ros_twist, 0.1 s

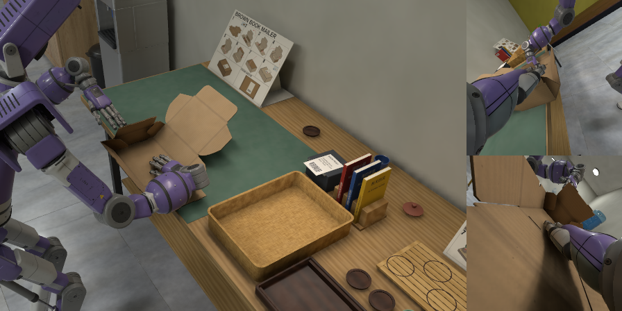R 493 -105 759, 13 38 -92, -19 92 35, 29, tips 53 105 74, 27 144 96, 4 154 102, -17 145 97. L 374 181 887, 3 -10 -99, -26 96 -10, 29, tips 55 -104 74, 27 -143 97, 4 -151 104, -17 -141 102. Base. Camera -107 -1296 1894, 47 64 -60, 82 -57 4

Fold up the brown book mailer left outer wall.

right_twist: {linear: {x: 0.000, y: 0.000, z: 0.000}, angular: {x: 0.00, y: 0.00, z: 0.00}}
right_gripper: {position: 0.029}
right_thumb: {thumb_x: 0.000, thumb_y: 0.000, thumb_z: 0.000}
right_index: {index_x: 0.000, index_y: -0.006, index_z: 0.014}
right_middle: {middle_x: 0.000, middle_y: 0.000, middle_z: 0.000}
right_ring: {ring_x: 0.000, ring_y: 0.000, ring_z: 0.000}
left_twist: {linear: {x: -0.043, y: 0.129, z: -0.020}, angular: {x: -0.41, y: -0.08, z: 0.42}}
left_gripper: {position: 0.028}
left_thumb: {thumb_x: 0.000, thumb_y: 0.000, thumb_z: 0.000}
left_index: {index_x: 0.000, index_y: 0.000, index_z: 0.000}
left_middle: {middle_x: -0.002, middle_y: 0.011, middle_z: 0.011}
left_ring: {ring_x: 0.000, ring_y: 0.000, ring_z: 0.000}
cmd_vel: {linear: {x: 0.000, y: 0.000}, angular: {z: 0.00}}
